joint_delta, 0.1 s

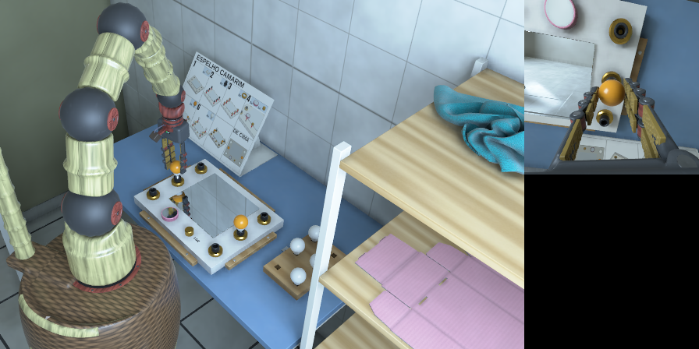R joints -11 16 38 95 0 31 22, 544 96 112, 1 0 -100, 19 98 0, 42. Torso joints 296. Base. Camera -645 -665 1307, 70 27 -66, 40 -92 5

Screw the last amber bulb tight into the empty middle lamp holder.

R499502502499500497676498 B500500500
